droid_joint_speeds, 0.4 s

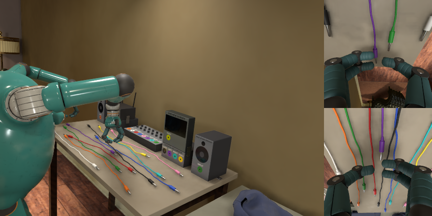R joints 106 38 -100 96 100 -73 73, 438 -67 69, 0 -12 -99, 100 4 0, 13, tips 0 -15 129, 12 15 130, -12 15 130. L joints 65 92 -70 99 90 -78 26, 405 495 70, -3 14 -99, -100 -4 2, 13, tips 0 16 129, 12 -15 130, -12 -15 131. Torso joints 486. Base. Camera -187 -1140 554, 65 73 -22, 76 -64 9

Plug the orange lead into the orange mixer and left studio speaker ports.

[0.04, 0.66, -0.10, 0.60, -0.07, 0.05, 0.11, 0.89, 0.000, -0.006, 0.005, 0.000, 0.004, 0.004, 0.000, 0.006, 0.007, 0.10, -0.01, 0.07, 0.52, -0.03, -0.16, 0.52, 0.89, 0.000, 0.005, 0.005, 0.000, -0.006, 0.002, 0.000, -0.007, 0.002, 0.000, 0.000, 0.000, 0.000]
